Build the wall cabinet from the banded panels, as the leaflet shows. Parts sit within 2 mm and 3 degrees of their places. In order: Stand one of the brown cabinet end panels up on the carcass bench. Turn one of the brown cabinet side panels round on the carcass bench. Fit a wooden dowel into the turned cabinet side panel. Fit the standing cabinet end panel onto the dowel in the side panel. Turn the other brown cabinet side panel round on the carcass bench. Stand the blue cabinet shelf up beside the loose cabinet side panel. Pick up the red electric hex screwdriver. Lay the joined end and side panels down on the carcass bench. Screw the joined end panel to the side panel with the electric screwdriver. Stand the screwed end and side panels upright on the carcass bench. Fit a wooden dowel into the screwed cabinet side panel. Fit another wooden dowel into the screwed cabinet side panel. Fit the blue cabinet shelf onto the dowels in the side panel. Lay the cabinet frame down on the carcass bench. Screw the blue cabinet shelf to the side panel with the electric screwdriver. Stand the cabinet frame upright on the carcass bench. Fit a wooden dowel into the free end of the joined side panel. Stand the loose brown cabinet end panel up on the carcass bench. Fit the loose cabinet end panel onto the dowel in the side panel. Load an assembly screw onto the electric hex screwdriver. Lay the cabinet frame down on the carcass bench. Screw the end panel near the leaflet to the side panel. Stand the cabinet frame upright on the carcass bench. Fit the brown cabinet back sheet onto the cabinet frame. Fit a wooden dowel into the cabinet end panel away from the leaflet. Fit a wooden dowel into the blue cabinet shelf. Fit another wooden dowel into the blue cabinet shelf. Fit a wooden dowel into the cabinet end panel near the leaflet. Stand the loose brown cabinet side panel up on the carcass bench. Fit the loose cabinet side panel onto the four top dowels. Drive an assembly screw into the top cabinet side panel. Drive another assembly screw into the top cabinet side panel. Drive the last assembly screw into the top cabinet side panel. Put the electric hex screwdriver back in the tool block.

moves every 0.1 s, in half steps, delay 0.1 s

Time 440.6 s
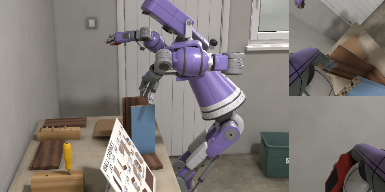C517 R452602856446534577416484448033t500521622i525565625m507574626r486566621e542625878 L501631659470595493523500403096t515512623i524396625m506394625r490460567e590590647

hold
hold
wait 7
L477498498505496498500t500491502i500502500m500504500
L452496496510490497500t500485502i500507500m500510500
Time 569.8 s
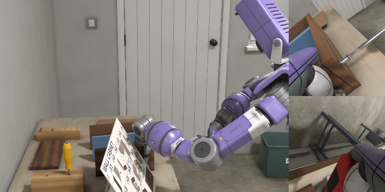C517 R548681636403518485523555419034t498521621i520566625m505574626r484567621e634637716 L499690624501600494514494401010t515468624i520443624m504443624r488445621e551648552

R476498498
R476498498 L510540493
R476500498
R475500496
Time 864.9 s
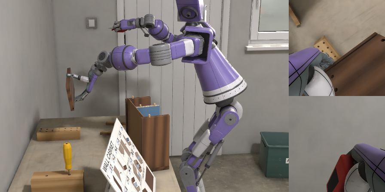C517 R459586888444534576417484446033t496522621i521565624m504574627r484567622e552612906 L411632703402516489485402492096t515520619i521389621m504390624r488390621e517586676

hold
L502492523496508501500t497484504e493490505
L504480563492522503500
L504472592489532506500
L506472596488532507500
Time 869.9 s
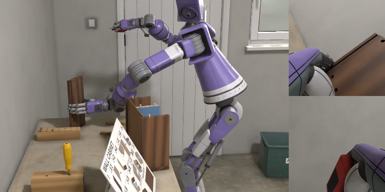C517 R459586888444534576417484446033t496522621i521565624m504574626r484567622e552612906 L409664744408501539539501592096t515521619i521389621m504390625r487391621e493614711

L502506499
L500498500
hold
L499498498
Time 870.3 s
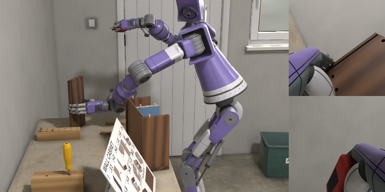C517 R459586888444534576417483446033t497521621i521565624m504574626r484567621e552612906 L410664745408501539539502592096t516521619i522389621m504390625r488391621e493614711

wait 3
Lt497489503i500512504m500507501r501507502
Lt499498501i500503501m500502500r500502501
Lt500501500i500499500m500499500r500499500
Lt500501499i500499499m500499499r500499499
Lt500501499i500499499m500498499r500498499
Lt500502498i500498498m500498498r500498498
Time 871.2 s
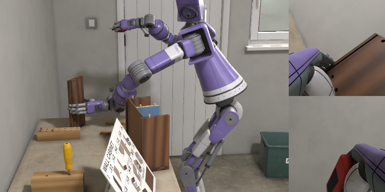C517 R459586888444534576417484446033t497521621i521565624m504574626r484567621e552612906 L409664744408501539539502592096t515523618i521387621m504389624r488389620e493614711

Lt500505496i500493495m500492494r500492494
Lt501509493i500490493m500488491r500488491
Lt499505496i500493495m500491493r500491493
Lr500495496
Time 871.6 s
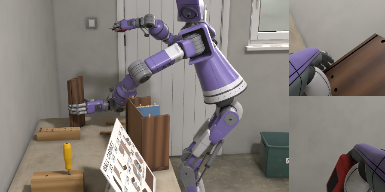C517 R459586888444534576417484446033t497521621i521565624m504574626r484567621e552612906 L409664744408501539539501592096t516529614i521381616m504381618r488381614e493614711

Lt499499501
Lt500499501
hold
hold
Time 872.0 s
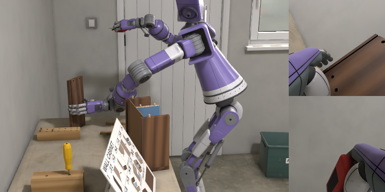C517 R459586888444534576417484446033t497521621i521565624m504574626r484567621e552612906 L409664744408501539539501592096t515530613i521378613m504377614r488376611e493614711

L518500491
L537498484
L546492481
L544480482
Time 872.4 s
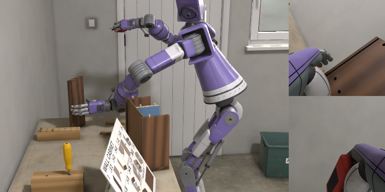C517 R459587888444534575417483446033t497521621i521565624m504574626r484567621e552612906 L413664743408501539539501592096t515530613i521378613m504377614r488376610e495613708

L536454482
L527434488
L519438493
L513456495
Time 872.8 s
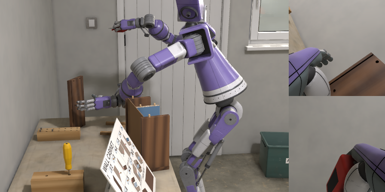C517 R459586888444534575417483446033t497521621i521565624m504574626r484567621e552612906 L422655739408501539539501592096t515530613i521378613m504377614r488376610e498607698

L506478498
hold
hold
hold
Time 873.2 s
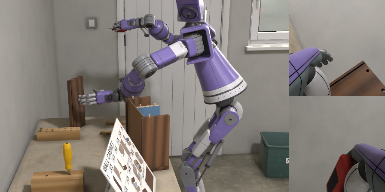C517 R459587888444534576417484446033t497521621i521565624m504574626r484567621e552612906 L423649738408501539539501592096t515530613i521378613m504377614r488376610e499603695

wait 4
Lt500499500
Lt500496503i500504504m500503502r500501501
Rt515548480m500482493r503495499 Lt502491506i500510508m500508506r500505504
Lt502486508i500514509m500513509r500511508
Lt501487507i500513507m500514508
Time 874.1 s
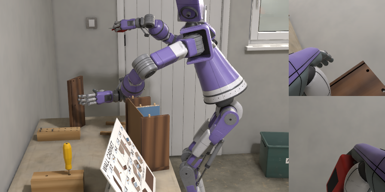C517 R459586888444534576417483446033t497521621i521565624m504574626r484567621e552612906 L423649738408501539539501592096t515526616i521381617m504380617r488378612e499604695

Lr500510506
Lt499496502r500508504
Lm500501501
hold
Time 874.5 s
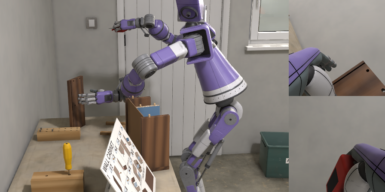C517 R459586888444534576417483446033t497521621i521565624m504574626r484567621e552612906 L423649738408501539539501592096t516513623i521394624m504393625r488391620e499604695

L503500503506500500500t499495501i500505501m500507500r500507500
L508502510515500501500t499489501i500511501m500512500r500512500
L513504519525498504500t500486501i500514501m500512500r500512500e492510514
L517506528531496503500t500487500i500512500m500512500r500512500
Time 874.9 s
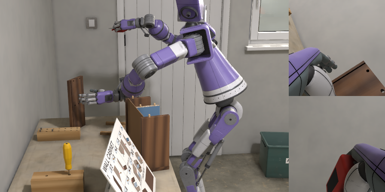C517 R459586888444534576417484446033t497521621i521565624m504574626r484567621e552612906 L424649739408499539539497592091t515507624i521400625m504400625r488400621e499604695

L516506532536496504500t500488500i500512500m500512500r500512500
L517504530536496504500t500487500i500511500m500512500r500512500
L517504530536498504500t500494500i500506500r500507500
L517506530536498506500t501486499i500506500m500503500r500505500
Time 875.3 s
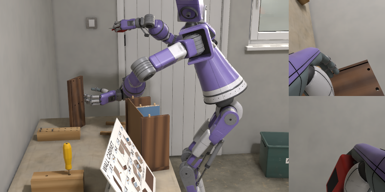C517 R459586888444534576417484446033t497521621i521565624m504574626r484567621e552612906 L428650746407486534537474589059t515490624i521417626m504416625r488416621e498608699

L518506532536496504500t499500500i500502500m500502500r500502500
L519506534537496503500t499500500r500503500
L518504532536498506500t501482497i500513498m500508499
L517504530536498506500t500499500i500502500m500502500
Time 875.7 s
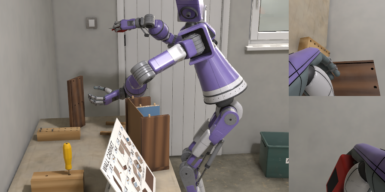C517 R459586888444534576417484446033t497521621i521565624m504574626r484567621e552612906 L432650753407475526536451579049t515485624i521421626m504420625r488421621e497614703

L518506532536498504500t501492499i500505500m500504500r500501500
L518506532536496504500t500509501i500495500m500499500
L519504534537496503500i500497500m500499500
L518504532536498504500e498516522
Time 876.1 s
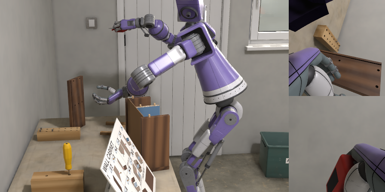C517 R459586888444534576417484446033t497521621i521565624m504574626r484567621e552612906 L436651759408465515536432564036t515477624i521427625m504425625r488422621e497619707

L518504532536498504500
L518504532536496504500
L518504532536496504500
L516502532536498506500
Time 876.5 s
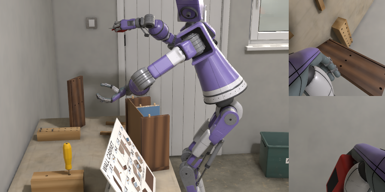C517 R459586888444534576417484446033t497521621i521565624m504574626r484567621e552612906 L440652766408460503537418544044t515483624i521424625m504423625r488422621e497624713

L516502532538498505500
L518504532537496503500
L515502529534496507500
L509502524535496508500
